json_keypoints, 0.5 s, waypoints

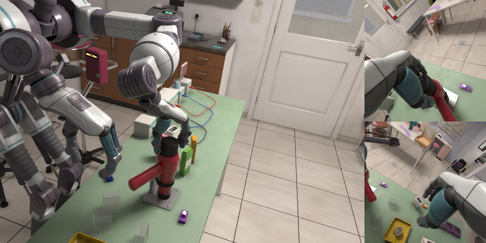R 632 -493 340, 0 0 -100, 100 0 0, 57, tips 21 19 153, 30 97 155, 5 96 155. L 712 -188 226, 0 -1 -100, -59 -81 1, 69, tips 21 -13 153, 30 -103 155, 6 -102 154. Camera 938 -929 740, -22 85 -48, 94 31 11
{"right": {"points": [632.1, -492.2, 460.2, 593.7, -492.5, 340.2, 670.4, -492.7, 340.2], "thumb": [21.4, 19.3, 153.1], "index": [30.3, 96.7, 154.8], "middle": [5.3, 96.2, 154.8]}, "left": {"points": [712.5, -186.2, 345.7, 686.1, -223.7, 226.2, 738.8, -152.0, 225.2], "thumb": [21.3, -13.1, 153.1], "index": [30.1, -102.6, 155.0], "middle": [5.8, -102.3, 154.2]}}

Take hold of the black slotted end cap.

{"right": {"points": [632.2, -491.9, 459.5, 593.5, -492.1, 339.5, 670.9, -492.2, 339.5], "thumb": [21.5, 18.8, 153.1], "index": [30.2, 96.8, 154.8], "middle": [5.3, 97.1, 154.8]}, "left": {"points": [713.8, -184.8, 346.5, 722.6, -228.3, 226.4, 704.8, -140.9, 226.6], "thumb": [21.3, -12.3, 153.1], "index": [30.1, -102.9, 154.5], "middle": [5.8, -102.6, 154.1]}}
